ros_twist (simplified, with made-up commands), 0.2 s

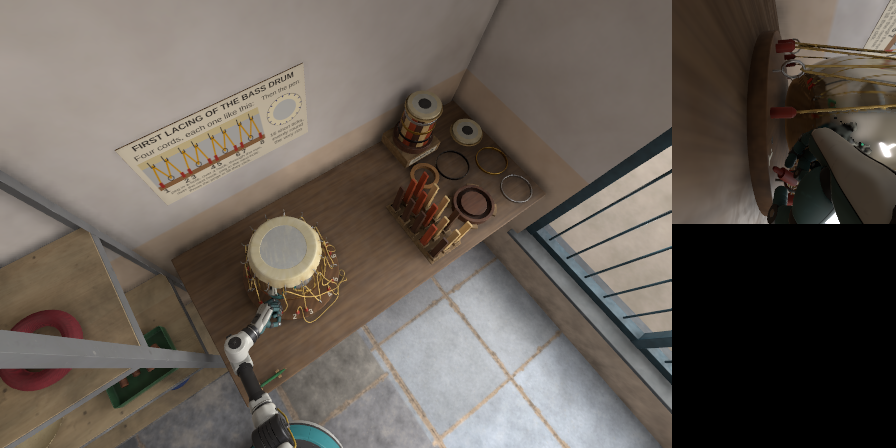R 603 -419 31, -33 -70 -63, 79 -57 23, 14, tips 17 27 106, 17 67 108, 6 43 74, -10 40 66, -22 39 60. Base. Camera 346 -429 1405, 28 -26 -92, -61 -79 3

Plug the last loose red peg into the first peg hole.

twist: {linear: {x: 0.000, y: 0.000, z: 0.000}, angular: {x: 0.00, y: 0.00, z: 0.00}}
gripper: {position: 0.008}
thumb: {thumb_x: 0.005, thumb_y: 0.022, thumb_z: 0.001}
index: {index_x: 0.006, index_y: -0.022, index_z: 0.001}
middle: {middle_x: 0.000, middle_y: 0.000, middle_z: 0.000}
ring: {ring_x: 0.000, ring_y: 0.000, ring_z: 0.000}
little: {little_x: 0.000, little_y: 0.000, little_z: 0.000}
cmd_vel: {linear: {x: 0.000, y: 0.000}, angular: {z: 0.00}}
